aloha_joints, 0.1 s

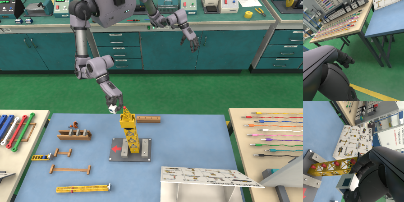R joints 13 24 122 14 -87 -26, 519 -402 1044, 23 -46 -86, 90 43 1, 29, tips 15 24 124, 22 67 125, 5 67 125, -12 42 56, -28 40 50. L joints -11 28 138 19 -87 20, 396 329 968, 0 0 -100, -100 0 0, 96, tips 15 12 123, 26 -105 124, 5 -106 125, -16 -106 122, -40 -102 103. Torso joints 494. Base. Camera 1083 -616 1802, -48 40 -79, 68 74 -4
[-0.186, 0.487, 2.404, 0.324, -1.512, 0.352, 1.00, 0.015, 0.012, 0.123, 0.026, -0.105, 0.124, 0.005, -0.106, 0.125, -0.016, -0.106, 0.122, -0.040, -0.102, 0.103, 0.222, 0.426, 2.135, 0.243, -1.521, -0.449, 0.30, 0.015, 0.024, 0.124, 0.022, 0.067, 0.125, 0.005, 0.067, 0.125, -0.012, 0.042, 0.056, -0.028, 0.040, 0.050, 0.494, 0.000, 0.000, 0.000]

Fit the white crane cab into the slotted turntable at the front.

[-0.186, 0.487, 2.404, 0.325, -1.512, 0.353, 1.00, 0.015, 0.012, 0.123, 0.026, -0.105, 0.124, 0.005, -0.106, 0.125, -0.016, -0.106, 0.122, -0.040, -0.102, 0.103, 0.392, 0.406, 2.083, 0.366, -1.613, -0.573, 0.15, 0.017, 0.045, 0.118, 0.021, 0.056, 0.122, 0.005, 0.058, 0.122, -0.012, 0.042, 0.056, -0.027, 0.039, 0.051, 0.494, 0.000, 0.000, 0.000]
